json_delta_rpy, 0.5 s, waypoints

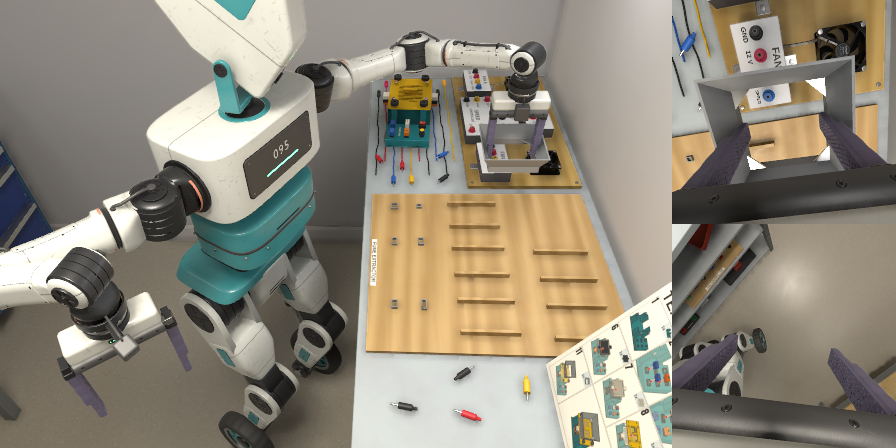R 220 -470 229, 0 0 -100, -40 -92 0, 128. L 453 520 126, 0 1 -100, 88 48 1, 97. Base. Camera 764 -647 993, -44 57 -69, 83 56 -6

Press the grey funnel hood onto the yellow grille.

{"right": {"position": {"x": -0.1, "y": -0.1, "z": 0.0}}, "left": {"position": {"x": -115.0, "y": 57.6, "z": 4.1}, "rotation": {"roll": -0.3, "pitch": 0.0, "yaw": -0.8}, "grip": 0.82}}
